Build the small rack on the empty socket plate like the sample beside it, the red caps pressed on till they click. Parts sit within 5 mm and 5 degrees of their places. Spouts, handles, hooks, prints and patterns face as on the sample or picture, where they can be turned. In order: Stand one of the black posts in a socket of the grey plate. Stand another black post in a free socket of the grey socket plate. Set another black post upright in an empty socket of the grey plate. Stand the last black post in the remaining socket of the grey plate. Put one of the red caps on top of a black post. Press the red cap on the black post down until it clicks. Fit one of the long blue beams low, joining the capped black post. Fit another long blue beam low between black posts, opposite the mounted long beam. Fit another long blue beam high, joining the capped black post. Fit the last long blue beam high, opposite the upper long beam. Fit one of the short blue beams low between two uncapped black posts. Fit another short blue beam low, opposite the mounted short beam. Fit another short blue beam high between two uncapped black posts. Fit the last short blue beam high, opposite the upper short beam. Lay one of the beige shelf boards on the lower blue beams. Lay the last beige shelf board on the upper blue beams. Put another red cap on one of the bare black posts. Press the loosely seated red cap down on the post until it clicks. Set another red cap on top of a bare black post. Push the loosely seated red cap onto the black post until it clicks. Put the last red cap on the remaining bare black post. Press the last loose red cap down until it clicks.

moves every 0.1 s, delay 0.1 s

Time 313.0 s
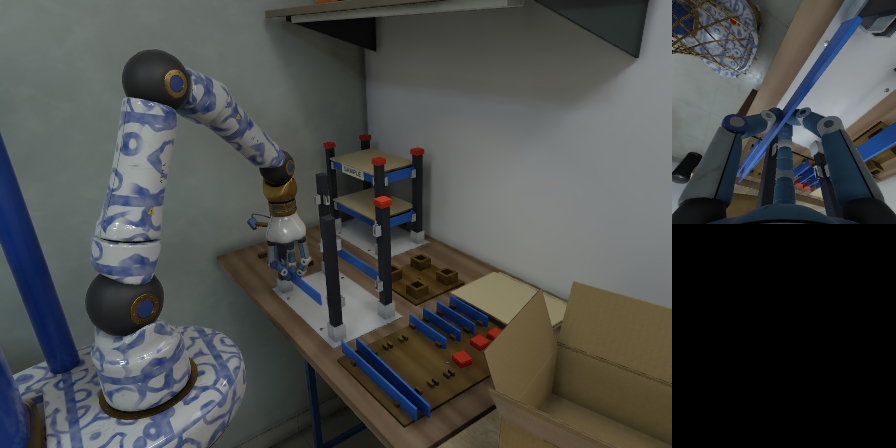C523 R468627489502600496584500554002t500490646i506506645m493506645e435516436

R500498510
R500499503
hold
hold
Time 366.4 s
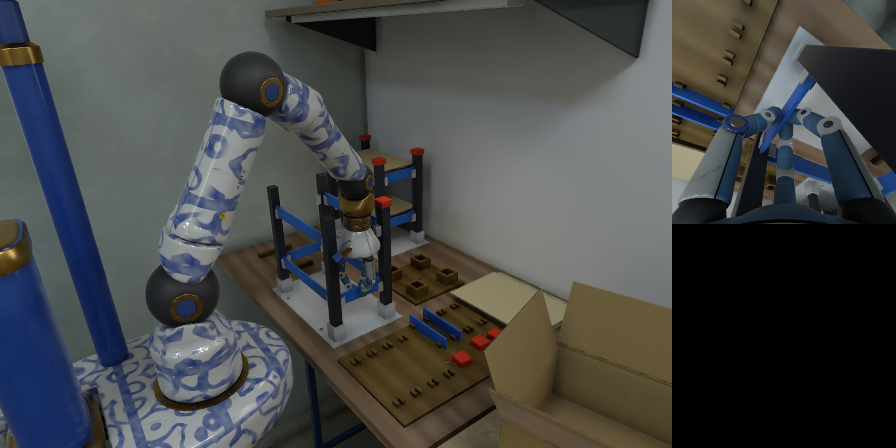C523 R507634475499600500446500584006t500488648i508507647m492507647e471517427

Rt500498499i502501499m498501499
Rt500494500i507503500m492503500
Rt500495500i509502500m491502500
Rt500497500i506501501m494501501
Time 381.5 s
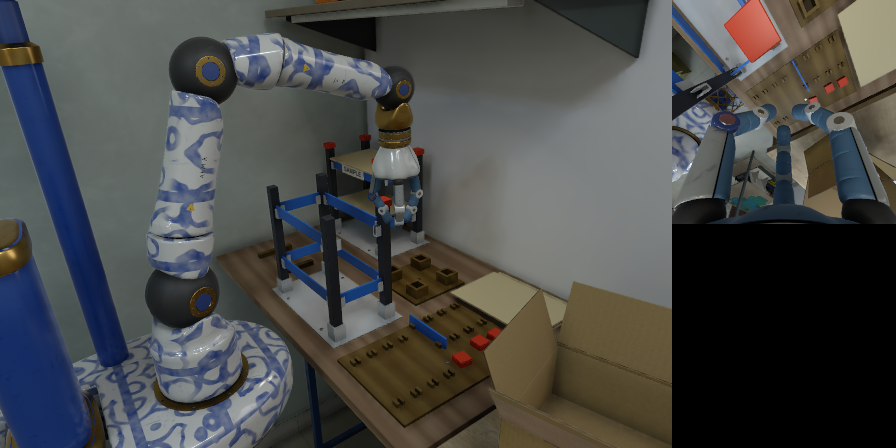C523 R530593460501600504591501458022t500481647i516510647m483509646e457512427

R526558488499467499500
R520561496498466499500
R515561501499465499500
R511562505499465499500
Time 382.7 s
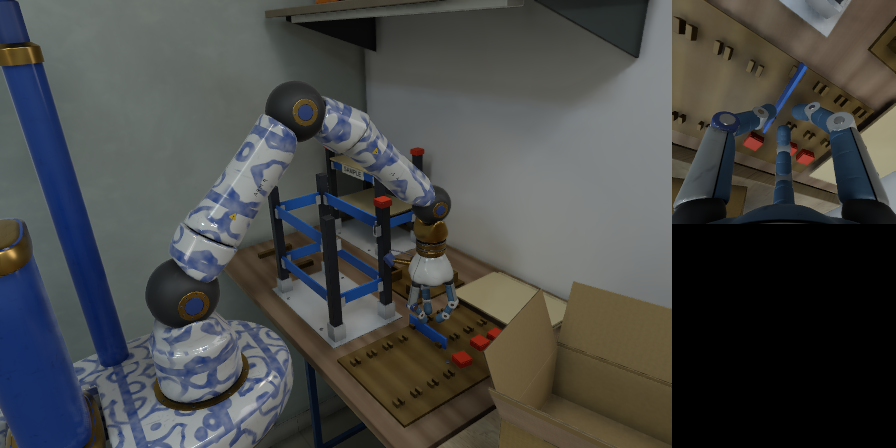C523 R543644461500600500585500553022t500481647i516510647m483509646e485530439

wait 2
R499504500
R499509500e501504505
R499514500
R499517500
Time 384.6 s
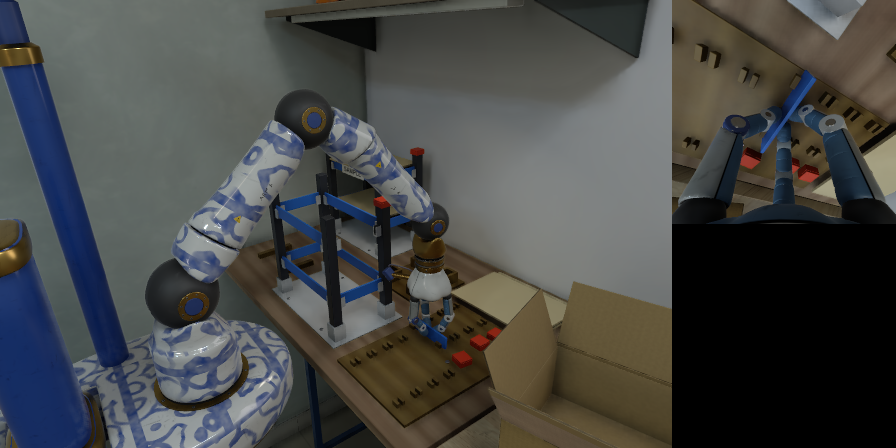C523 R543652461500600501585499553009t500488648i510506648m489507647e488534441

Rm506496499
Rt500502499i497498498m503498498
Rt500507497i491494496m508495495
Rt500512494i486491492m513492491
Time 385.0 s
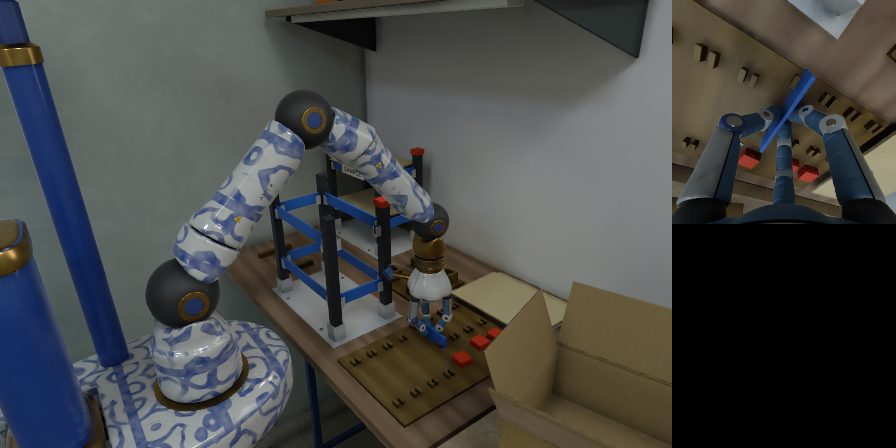C523 R543652461500600501585499553006t500487647i509506646m492505647e488534441

Rt500515492i485491490m516490489
Ri486491491
Rm514490490
hold
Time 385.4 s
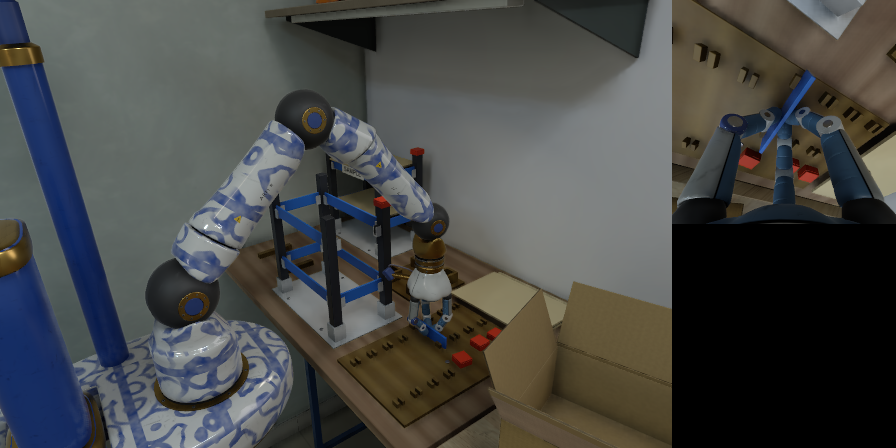C523 R543652461500600501585499553002t500489646i506504645m494504646e488534441

hold
R500493500
R499485500500499500500
R498474499500496499500
R495464499500492500500t500513493i486491490m515491489
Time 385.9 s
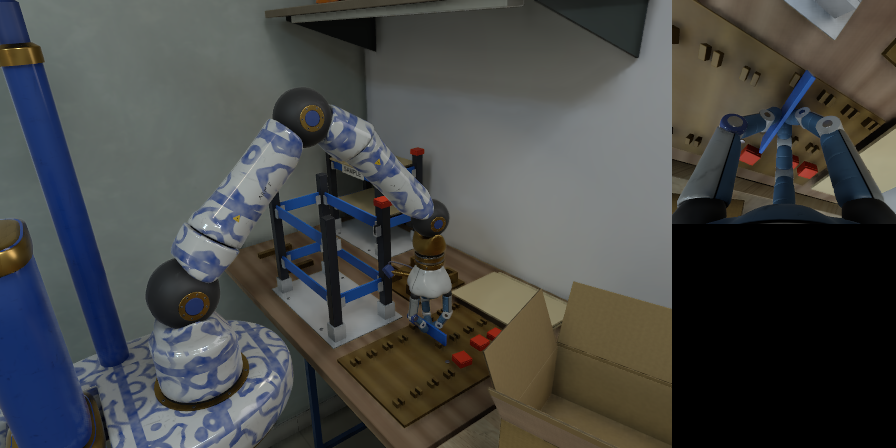C523 R542648461500600501584499554002t500489646i506504645m494504646e485530440

R489455498500482500500
R484450497499472500500
R480446496499467500500
R480445496499466501500
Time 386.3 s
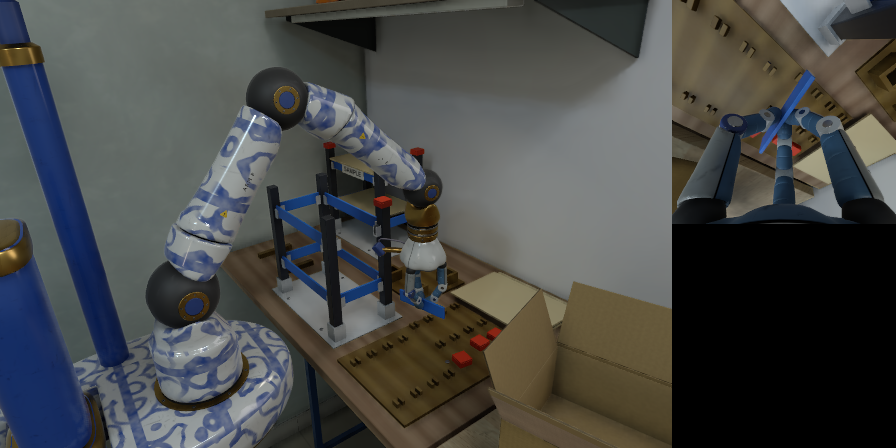C523 R537629460501600501564498577001t500489646i506504645m494504646e473520432

R480446496499466501500
R480447497499466501500
R478452499499466501500
R477458503499466501500
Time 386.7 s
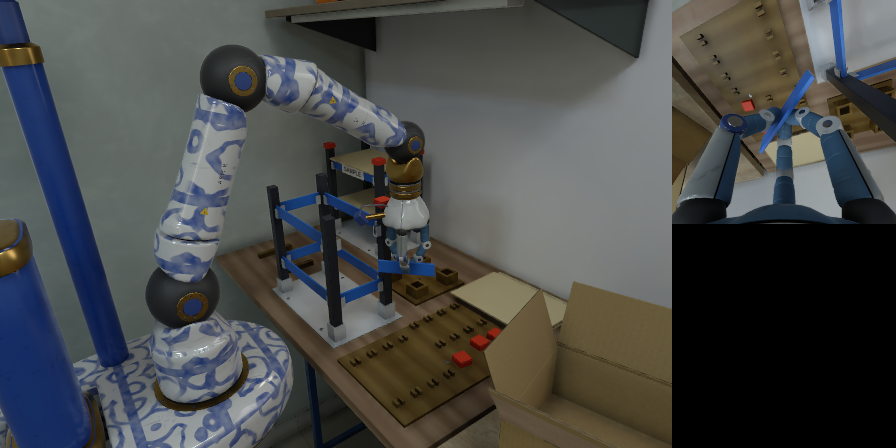C523 R527604459501600500514499599001t500489646i506504645m494504646e460512423

R474467509500466501500
R472475514500467501500
R472484517500468500500
R473491519500470500500
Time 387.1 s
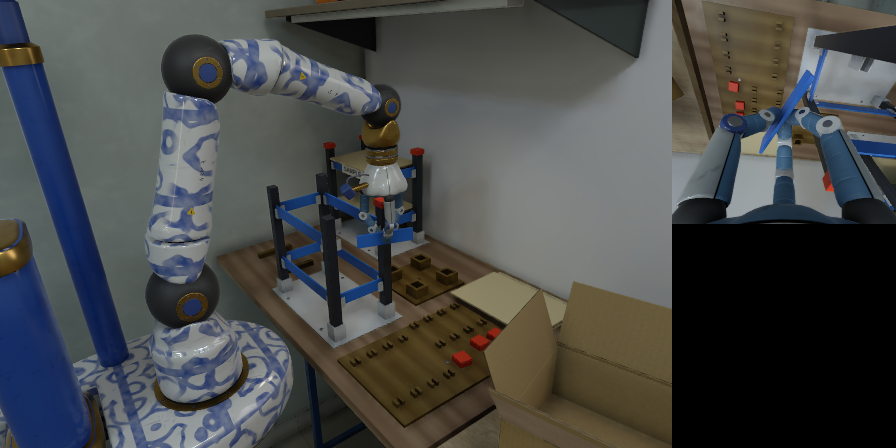C523 R516593464501600501466500594001t500489646i506504645m494504646e451509419

R478496517499477501500
R486498512499486501500
R494500506500493500500
hold
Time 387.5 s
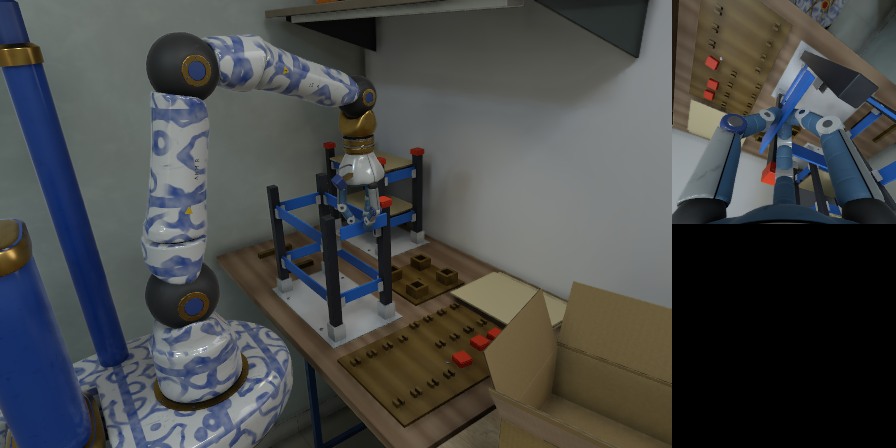C523 R509592469501600500444501583001t500489646i506504645m494504646e449509419

hold
hold
hold
R497500503500496501500
R495500507500492501500m514490490
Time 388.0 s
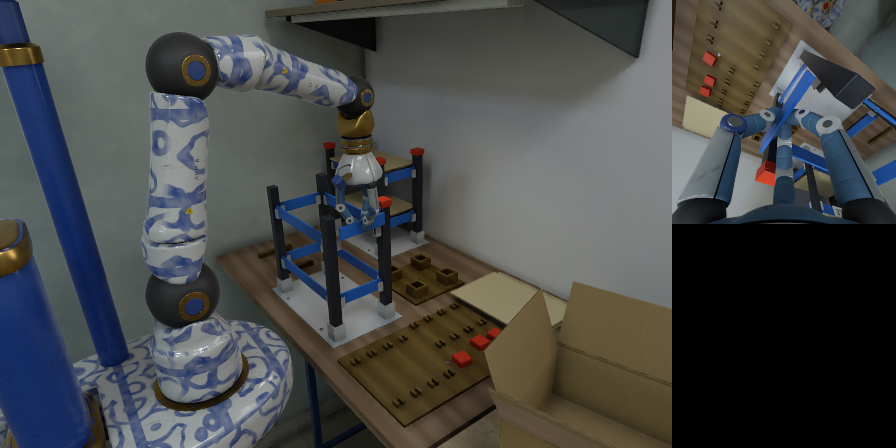C523 R509592469501600500443500582001t500489646i506504645m494504646e449509419

R496500510500492501500
R499500510500495501500
R500500509500502501500
R499501507500508500500
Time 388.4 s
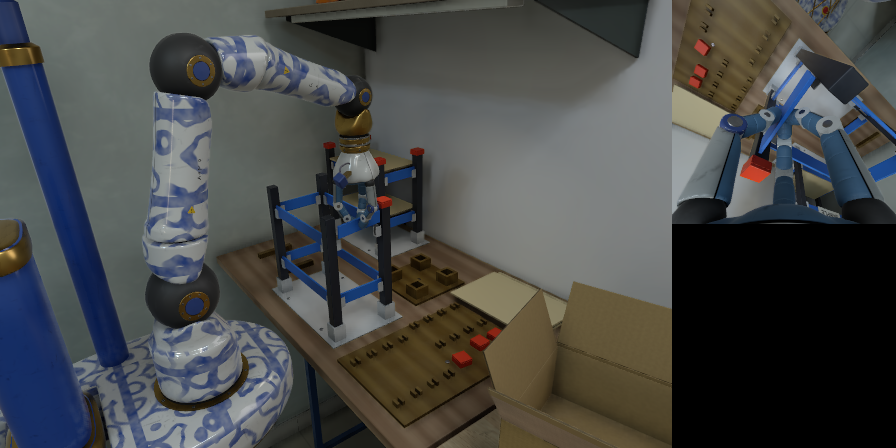C523 R508592473499600500436500577001t500489646i506504645m494504646e451510421

R497503504500509500500
R496506501500508500500
R497509501
R498511501
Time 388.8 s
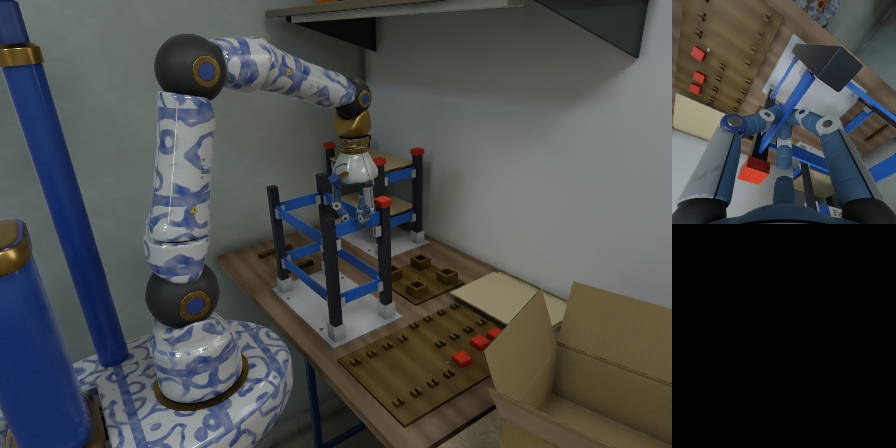C523 R507594475499600500446500584001t500489646i506504645m494504646e451510421

R499512501
R500511500
R500507499
hold
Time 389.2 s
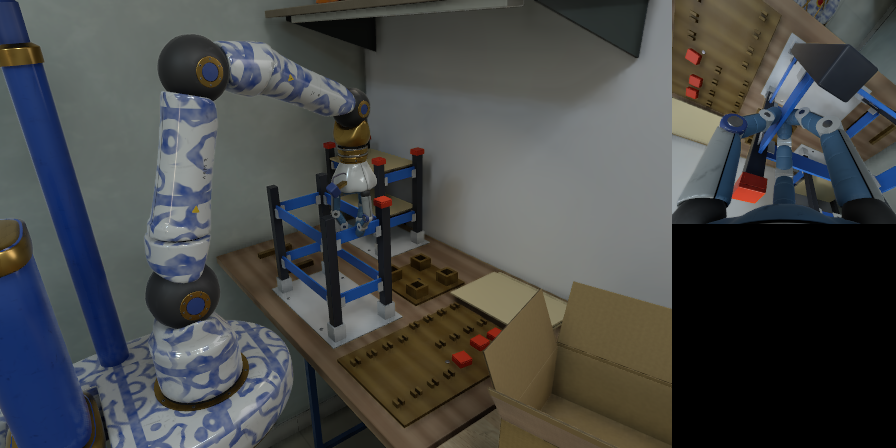C523 R506599475499600500446500584001t500489646i506504645m494504646e452510422

hold
hold
R500500500t500507497i493495496m508495495
Rt500499500i499500500m501500500
Ri501500500m499500500
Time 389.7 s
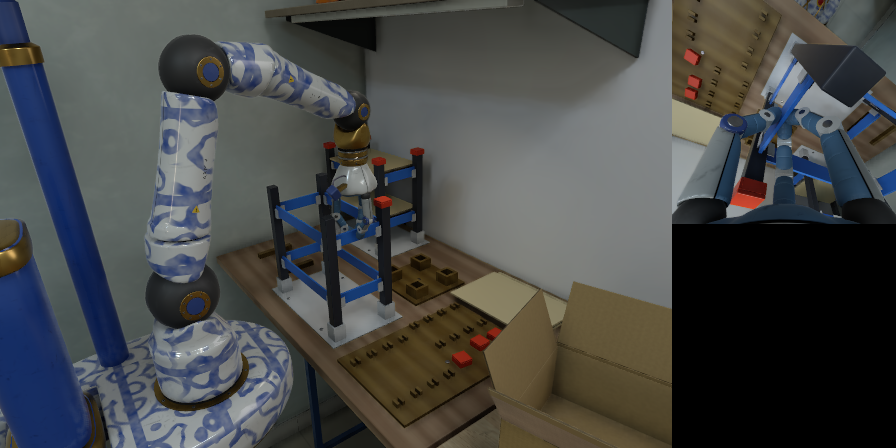C523 R506599475499600500446500584002t500488647i506504646m494504646e452510422

Rt500499500i501501500m499501500
Rt500499499i502501499m498501499
Rt500498499i502501499m498501499
Rt500495500i507503500m493503500
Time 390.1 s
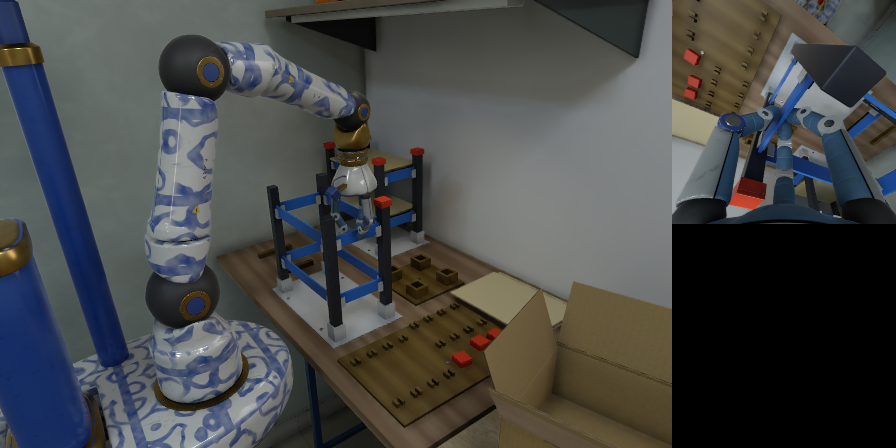C523 R506599475499600500446500584007t500486647i508506645m492506646e452510422

Rt500496500i506503501
Rt500499500
Ri502501501
hold
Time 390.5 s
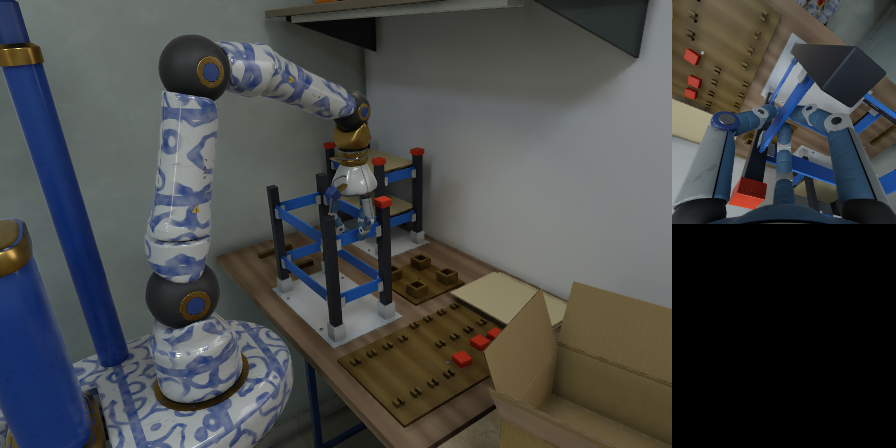C523 R506599475499600500446500584018t500483646i514509646m485509646e452510422

hold
Ri501500500
R500500500
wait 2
R499497500
R499490500
R500481500
R500474500
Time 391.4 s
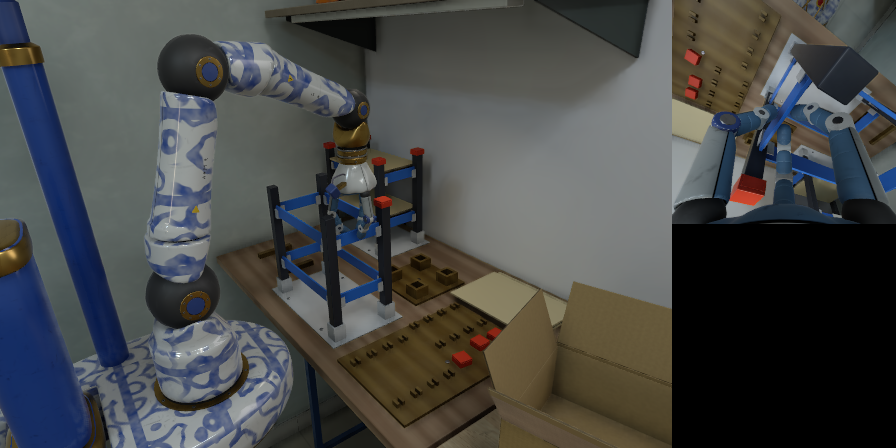C523 R506595475499600500446500584019t500483646i515509646m485509646e451510421

R500473500
R500479500
R500488500
hold
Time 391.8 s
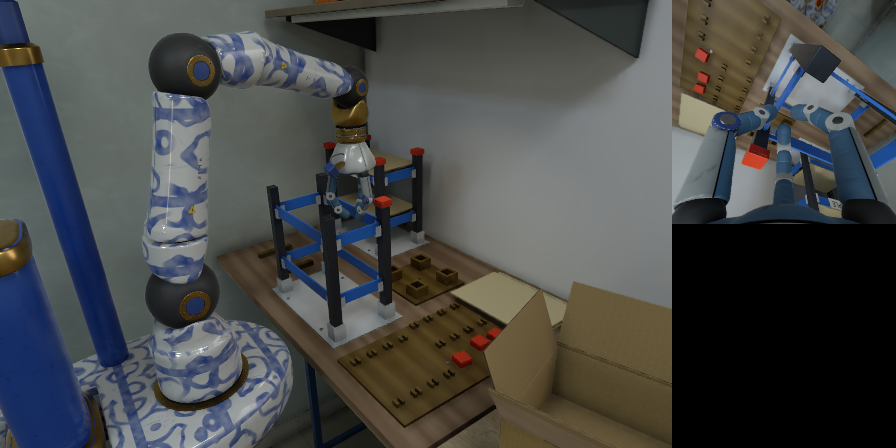C523 R506586475499600500446500584019t500483646i515509646m485509646e449509420

hold
hold
B499497500
B498488500
B496475500
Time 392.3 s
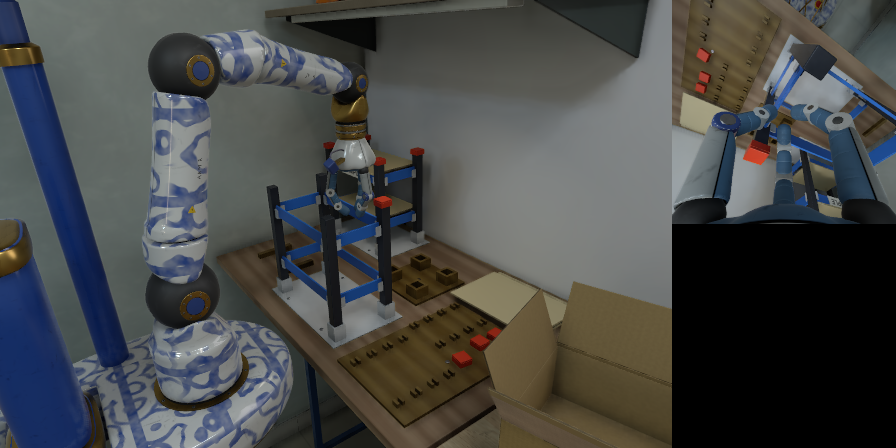C523 R506586475499600500446500584019t500483646i515509646m485509646e450509418

B495465500
B494462500
B494465500
B496473500
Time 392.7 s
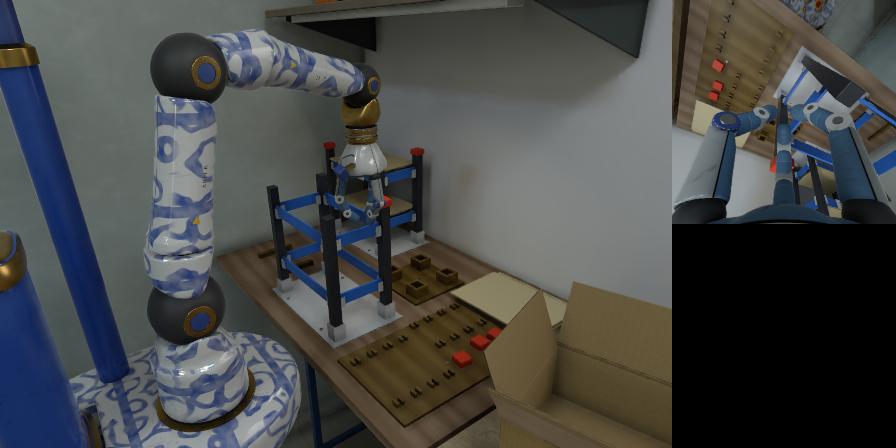C523 R512586461499600500446500584019t500483646i515509646m485509646e456509405

B498484500
hold
hold
hold
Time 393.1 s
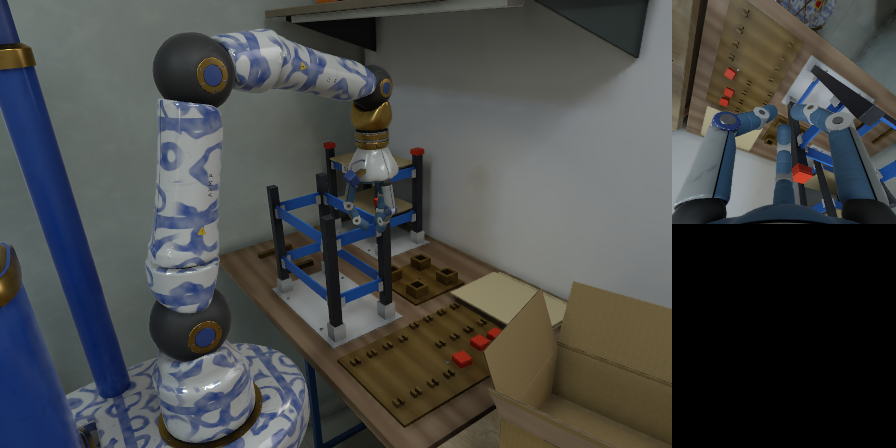C523 R515586456499600500446499584019t500483646i515509646m485509646e458509401

hold
hold
hold
R504503501501503500500t500496500i503502500m496502500
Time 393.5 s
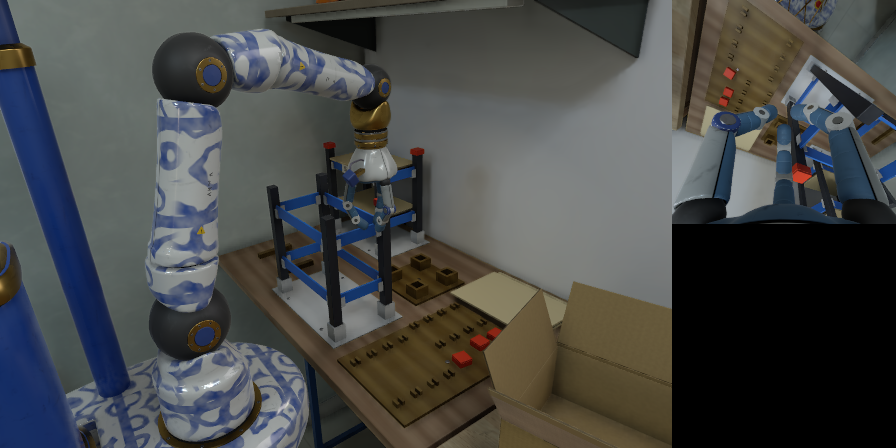C523 R514586456499600500446500584019t500483646i515509646m485509646e458509401

R510508503501507500500t500491500i508505500m491505500
R520516506503513501500t500486500i512507500m487507500
R529523509504519501500t500488500i511506500
R537530511505525500500t500493500
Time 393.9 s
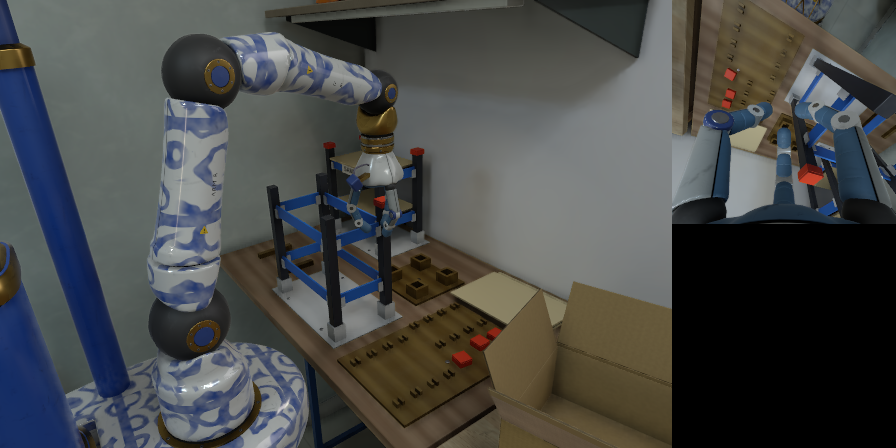C523 R520591458498600503458497591040t500471646i524514646m476514646e464511405

R542535513506529500500m497502500
R546538514507531499500
R547539514507532499500
R547539515508532498500
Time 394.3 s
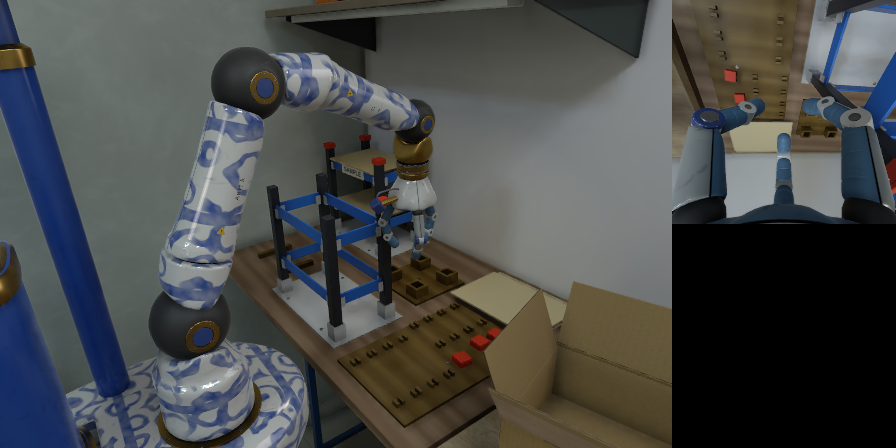C523 R539606463501599511499489599050t500467646i529517646m471516646e478518412

R546539515508532497500
R546539515507532496500
R546539515507532496500
R545539515507531496500
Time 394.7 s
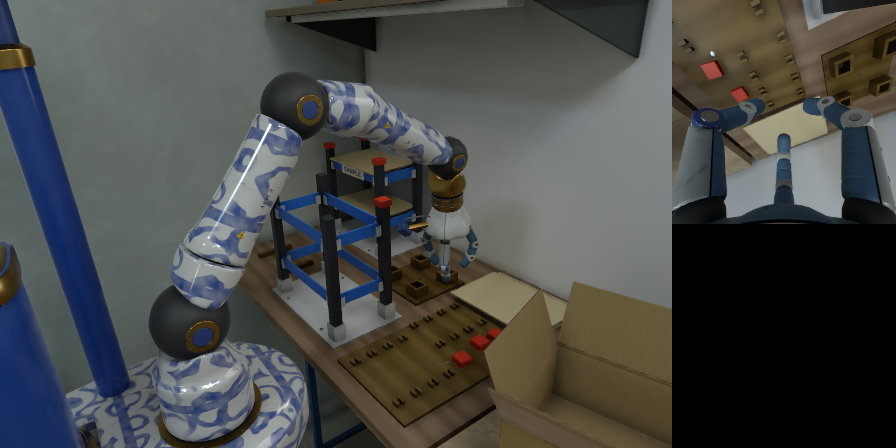C523 R561625470512598519548478585051t500467646i529517646m471517646e491529421

R545538515506531495500
R539533514505528495500
R532527512505523495500
R522518508504515496500
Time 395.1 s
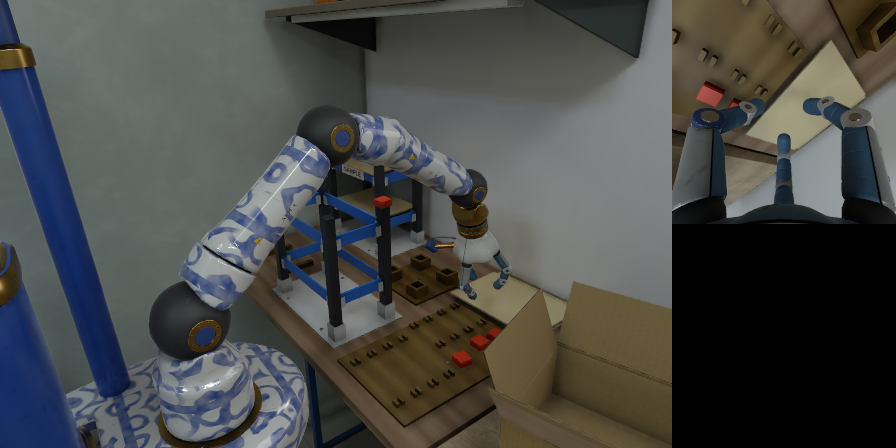C523 R577638475523596518574471561051t500467646i529517646m471517646e499542431

R514511505502509498500
R506505503501505499500
hold
hold
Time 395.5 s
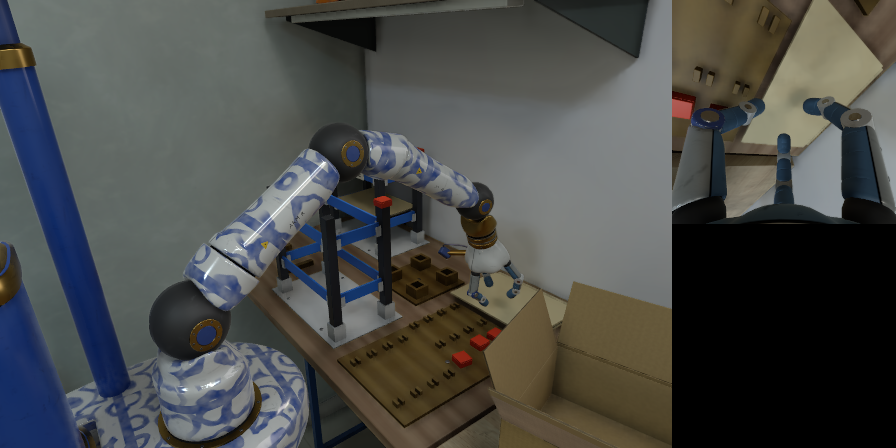C523 R582642476527595518580468550051t500467646i529517646m471517646e500546433

hold
hold
R500505501
R500512501
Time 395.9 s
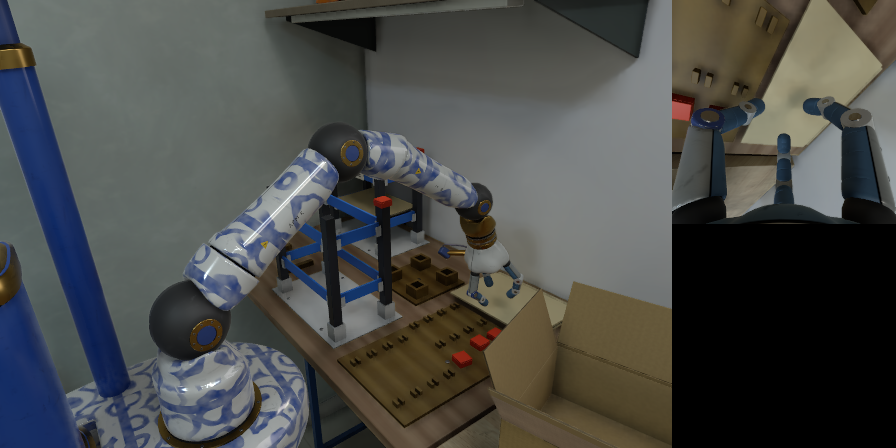C523 R582643477528594518580467550051t500467646i529517646m471517646e501546433

R500518502
R501519502500499500500
R502516503
R504511503
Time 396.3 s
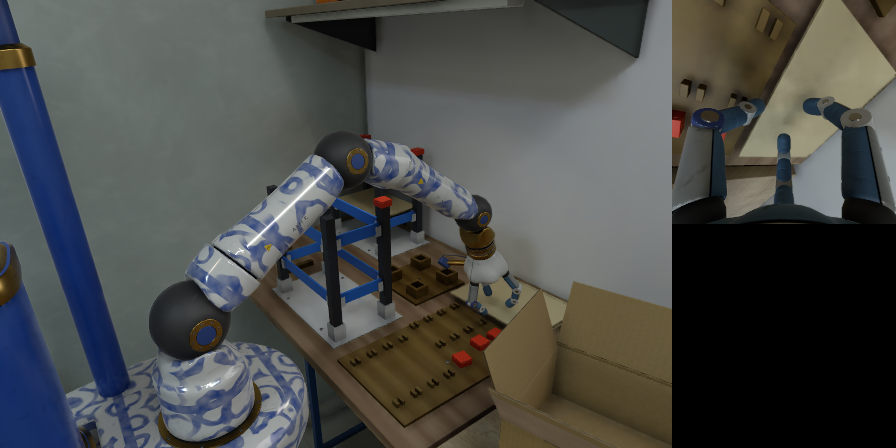C523 R582650478527595518580468551051t500467646i529517646m471517646e503551435

R508506505
R512502507
R515500509
R515500510
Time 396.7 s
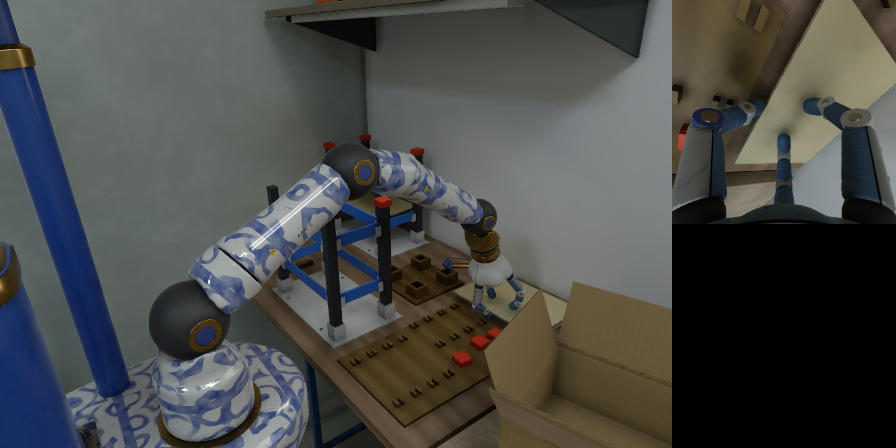C523 R587652481527595518580468551051t500467647i529517646m471517646e506557436

R514500510
R511500508t500501500
R507500504
hold
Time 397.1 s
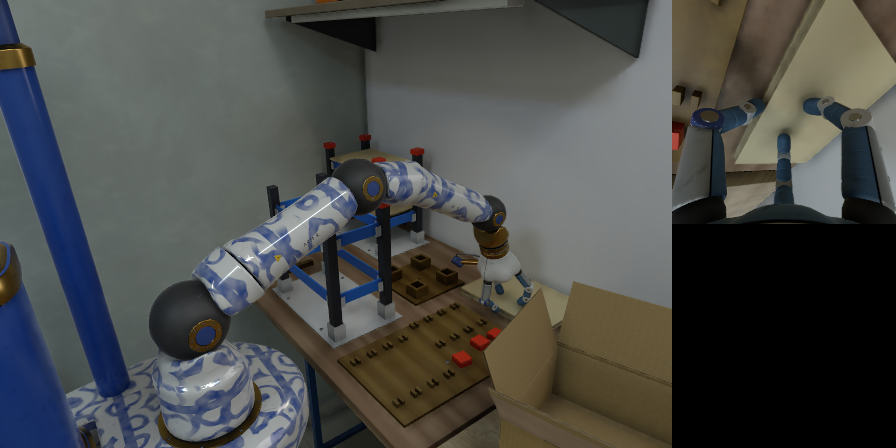C523 R592652484527595518580468551051t500467647i529517646m471517646e508563437

hold
hold
R500500501
R502500502
R503500503
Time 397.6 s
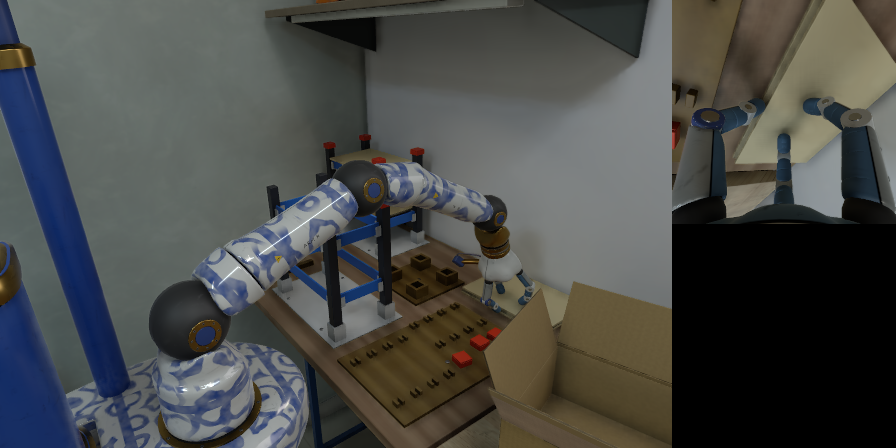C523 R592651484527595518580467551051t500467647i529517646m471517646e508564437

R504500503
R505500503
R505500503
R504500503
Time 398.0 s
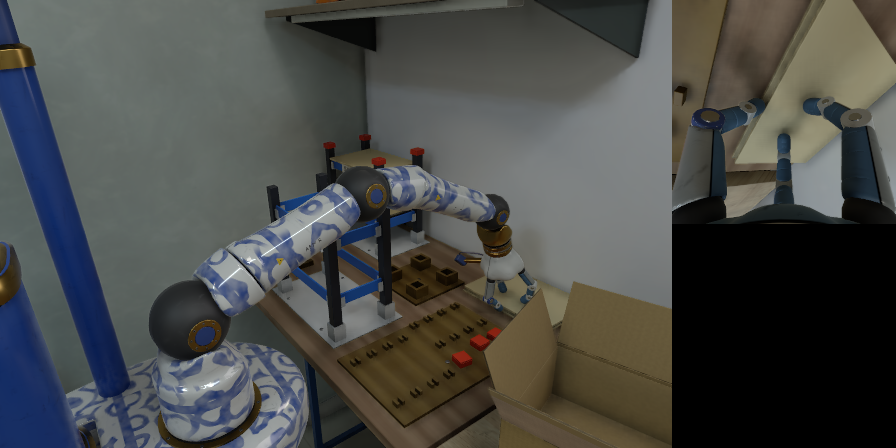C523 R594651485527595518580468551051t500467647i529517646m471517646e510567437

R504500503
R505501503
R506501503t500502500
R500500500500500500500t500504500
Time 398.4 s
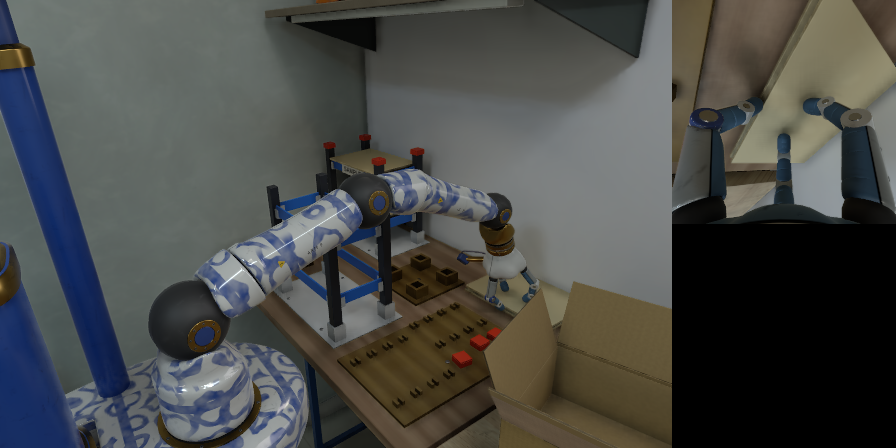C523 R595651486527595518580468551053t500463647i529517646m471517646e511570437

hold
Rt500506499
Rt500505499
hold
Rt500505499
hold
R503501502501500499500t500506498
R505501503502501498500
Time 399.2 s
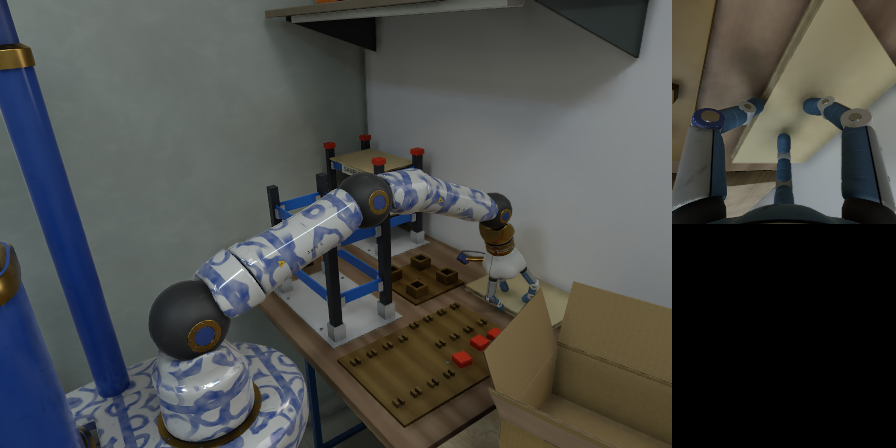C523 R595651486527595518580468551052t500465647i529517646m471517646e510569437

R505497503503501496500
R504494502505500493500t500508498
R501491501508500488500t500510498
R499488500510500485500t500513498
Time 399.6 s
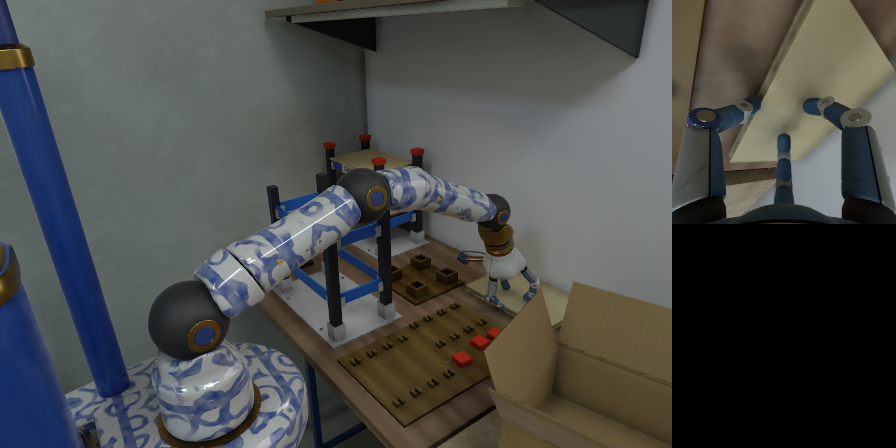C523 R595650486535591523577458548055t500461647i529517646m471517646e508561436

R498487499510500484500t500514497
R499487499511500484500t500515497
R499487499511500483500t500516497
R500488499511500483500t500517496
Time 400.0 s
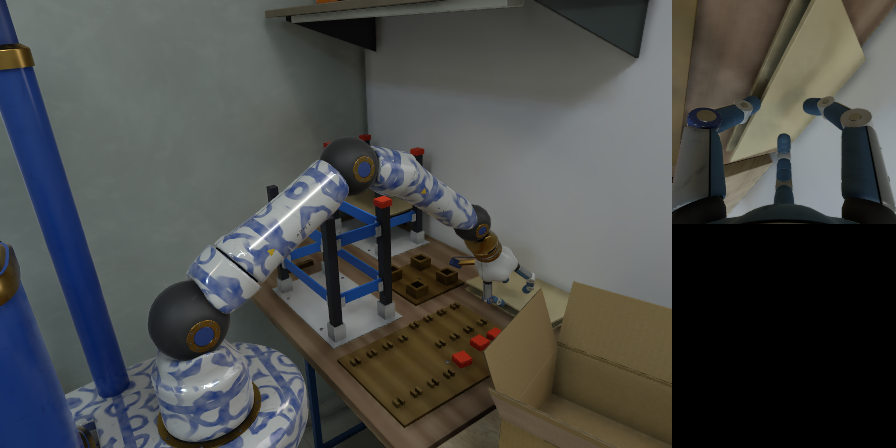C523 R594644485554577535565436541053t500463647i529517646m471517646e504548430

R500489500511500483500
R501488500512500483500t500515496
R502489501512500483500t500512498
R499489499511500483500t500502500
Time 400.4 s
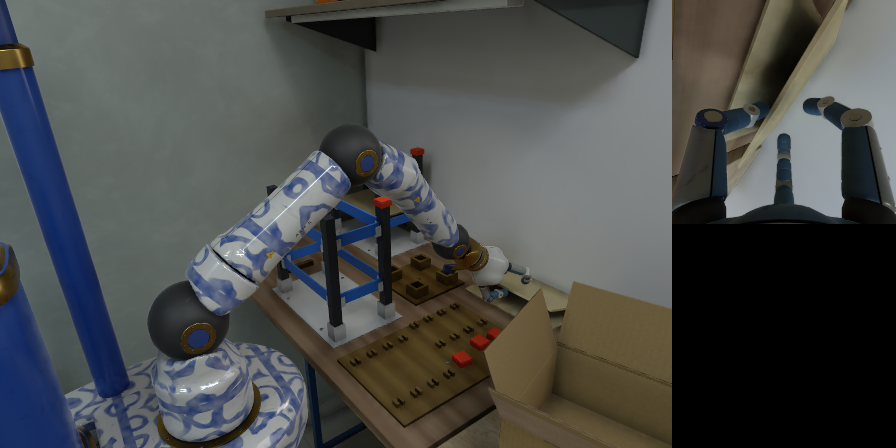C523 R594640485568559543550419531044t500477644i529517646m471517646e508546421

R497488499511500483500t500498501
R497490499511500484500t500495501
R498491500511500484500t500495501
R499491500510500484500t500495501
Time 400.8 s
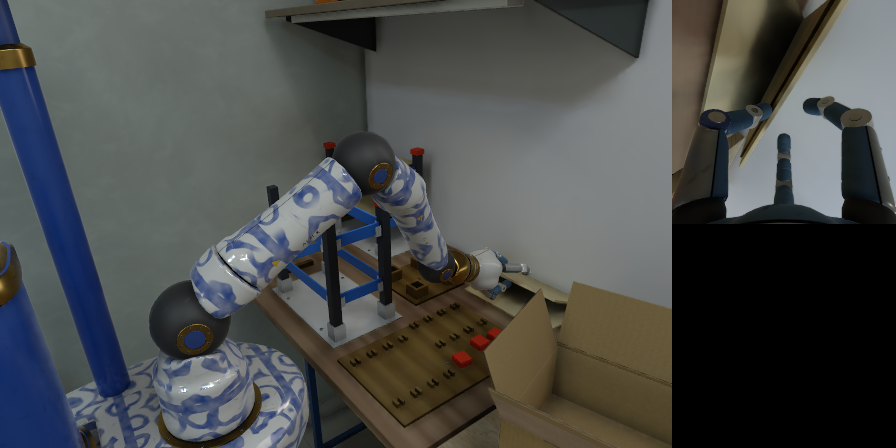C523 R593634484581531550526405516047t500472645i529517646m471517646e511549418

R499493500509500487500t500496501
R499495499507500490500t500497501
R499497499504500494500t500498501
Rt500499500
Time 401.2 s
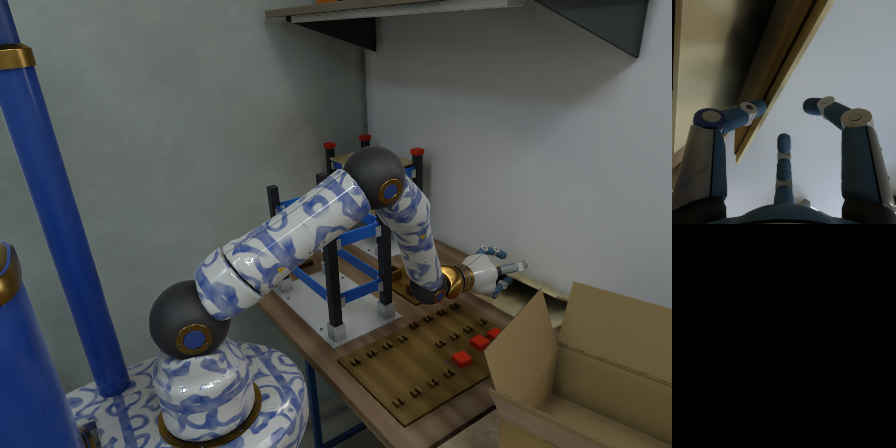C523 R593631484584514552512401507050t500467647i529517646m471517646e514554419

Rt500499500
hold
Rt500501500
hold
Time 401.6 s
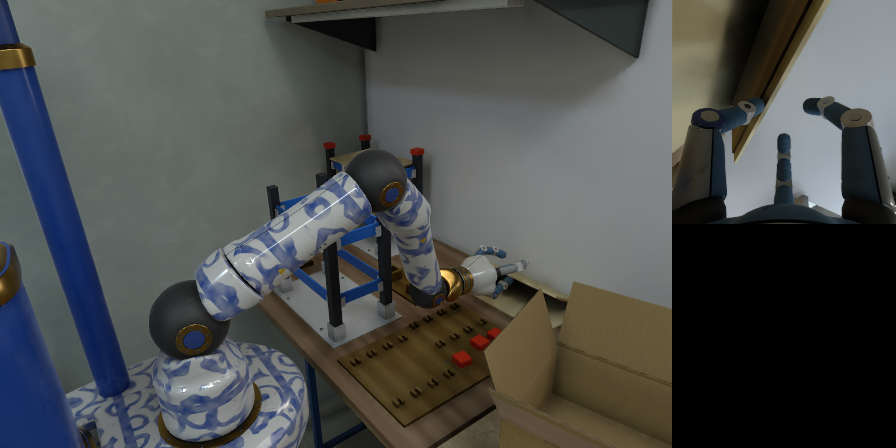C523 R593631484584513553511401507051t500466647i529517646m471517646e514554419

hold
R503501502498499503500
R506503504495499507500t500502499
R509506505492500512500
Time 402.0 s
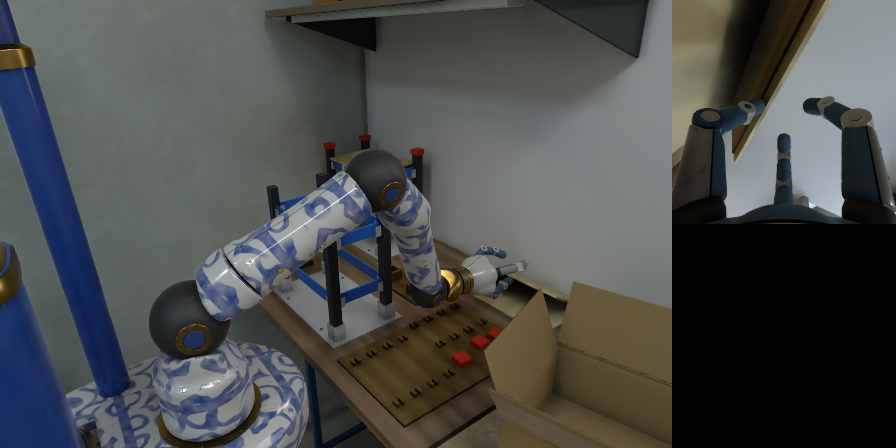C523 R594632485583519553516402510051t500467647i529517646m471517646e514553418

R509507506490500514500
R507506505491500513500
R506505504494500510500t500498501
R503502502497500506500
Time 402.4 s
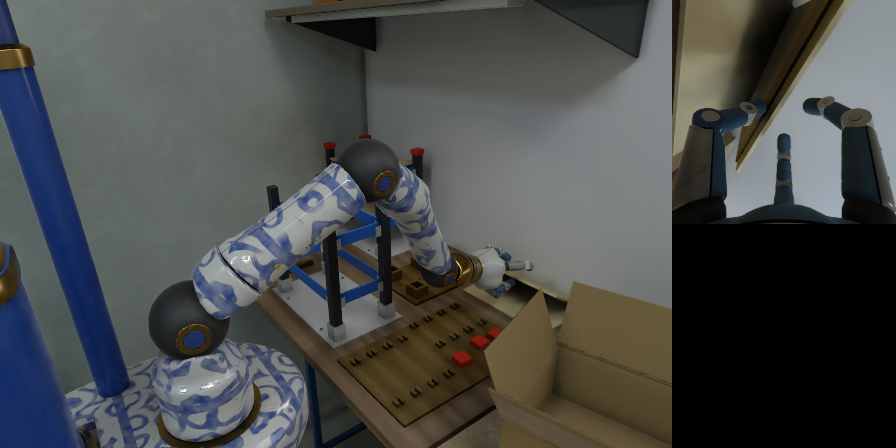C523 R597635487578539550533408521050t500467646i529517646m471517646e511550419

R501500500
hold
Ri498499500m502499500
Ri496498500m504498500
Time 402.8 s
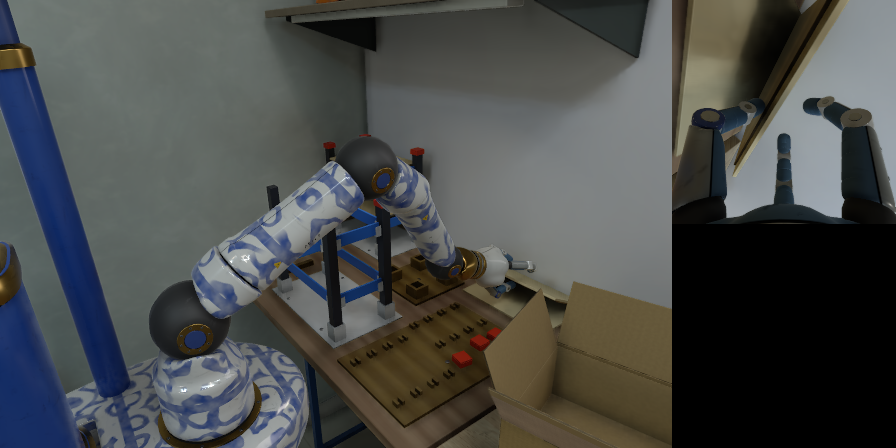C523 R597636487577541549535409522050t500467647i529516646m472517646e511549419

Rm504498500
Ri496498500m504498500
Ri496498500m504498500
Ri496498500m504498500
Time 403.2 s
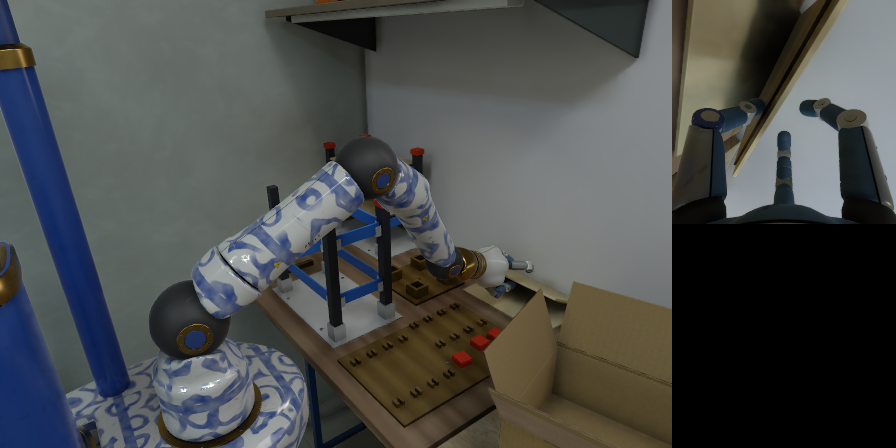C523 R597636487577541549535409522042t500467647i523514646m477514646e511549419

Ri496498500m504498500
Ri496498500m504497500
Ri496498500m504497500
Ri496498500m504497500
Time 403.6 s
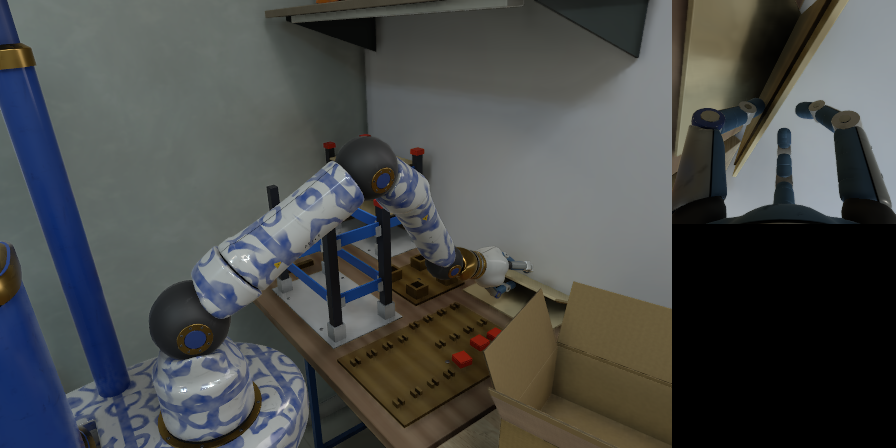C523 R597636487577541549535409522036t500467647i519512646m481511646e511549419

Ri496498500m504498500
Ri496497500m504498500
Ri496497500m504498500
Ri496497500m504498500
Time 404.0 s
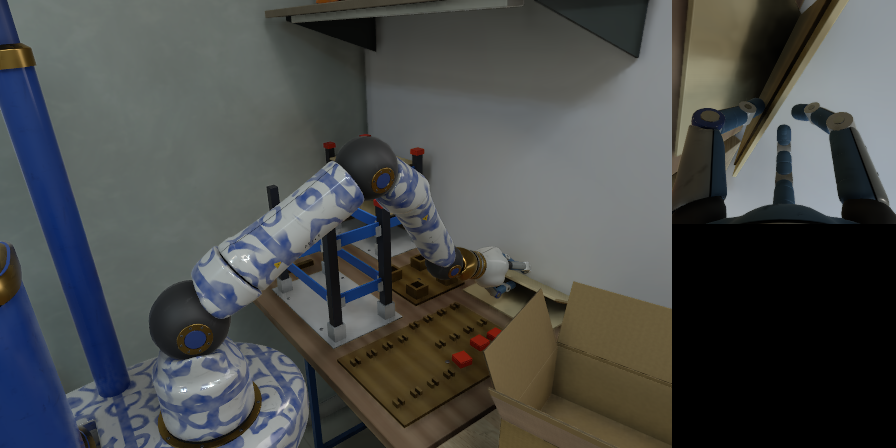C523 R597636487577541549535409522029t500467647i515509646m485508647e511549419

Ri496498500m504498500
Ri496498500m504497500
Ri496498500m504497500
Ri496497500m504497500
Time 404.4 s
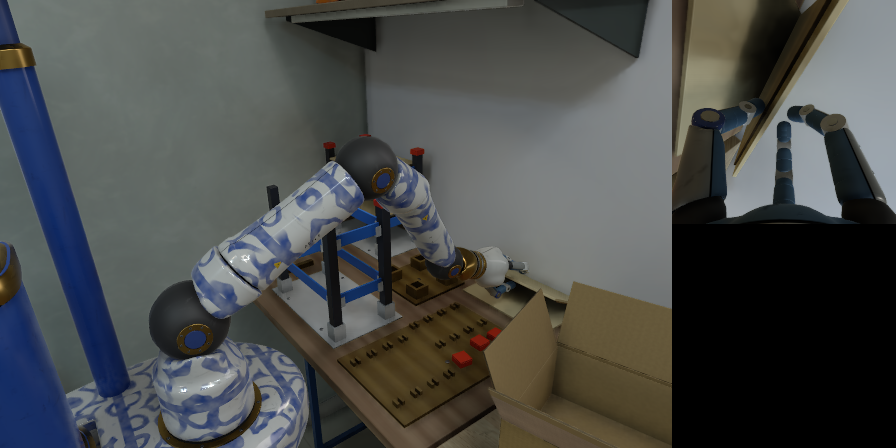C523 R597636487577541549535409522022t500467647i510506647m490506647e511549419

Ri496497500m505498500
Ri495497500m505498500
Ri499499499m501499499
Rt500509498i491495494m509495494
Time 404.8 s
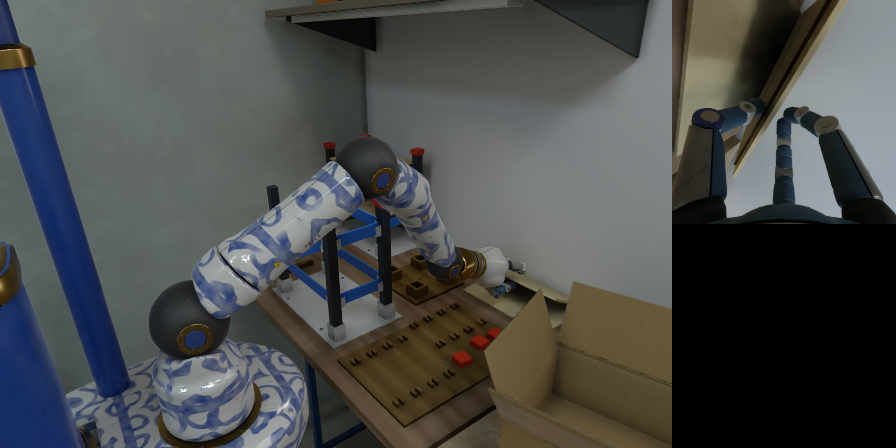C523 R597636487577541549535409522017t500467647i507503647m493503647e511549419

Rt500519493i479489483m521488483
Rt500527487i470484472m530484472
Rt500522488i470486471m530486471
Rt500521490i468487473m532486472
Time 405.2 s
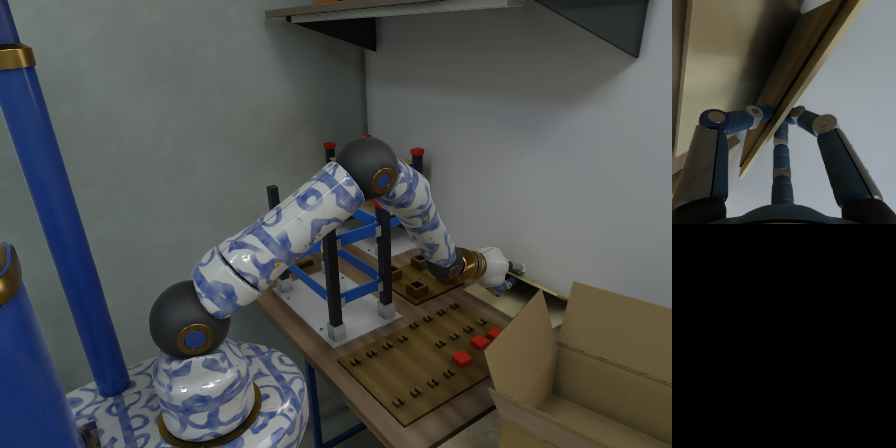C523 R597636487577541549535409522006t500478643i505498643m495498643e511549419

hold
hold
Ri468486471m532486471
Rt500521489m533486470
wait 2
R499498499502500497500
R498496498505500492500
